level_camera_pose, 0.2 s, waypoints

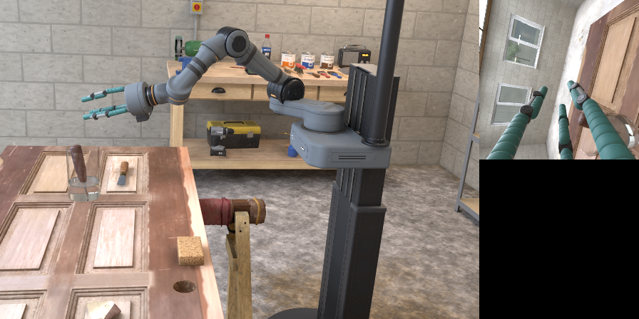R -453 460 1754, -96 28 7, 21 48 85, 52. Base. Camera 1625, 2 32 95, 100 -6 0
R387615688404528507521548585052 B500500500

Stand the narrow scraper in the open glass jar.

R388619693407535515532552579058
